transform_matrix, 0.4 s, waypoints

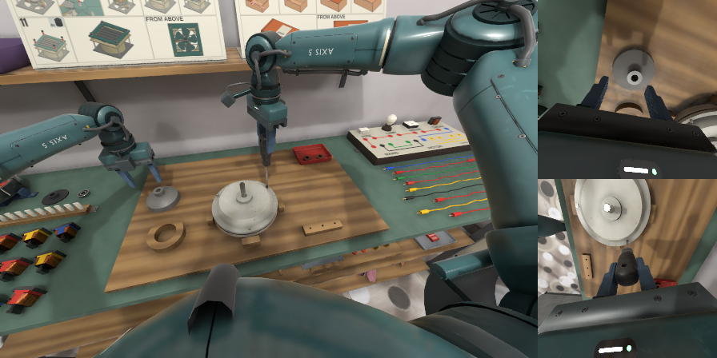R 514 -101 242, 0 0 -100, 95 32 0, 31. L 583 274 120, 1 0 -100, 9 -100 0, 64. Base. Camera 109 -18 518, 70 -16 -70, -22 -98 0
right matrix: -0.322 0.947 0.001 0.514 0.947 0.322 0.003 -0.101 0.002 0.002 -1.000 0.242; gripper: 0.031
left matrix: 0.996 0.088 0.008 0.583 0.088 -0.996 0.001 0.274 0.008 0.000 -1.000 0.120; gripper: 0.064
base: 0.000 0.000 0.000

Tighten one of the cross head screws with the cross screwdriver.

right matrix: -0.362 0.932 -0.001 0.515 0.932 0.362 0.004 -0.101 0.004 0.001 -1.000 0.250; gripper: 0.022
left matrix: 0.996 0.088 0.008 0.583 0.088 -0.996 0.001 0.274 0.008 -0.001 -1.000 0.120
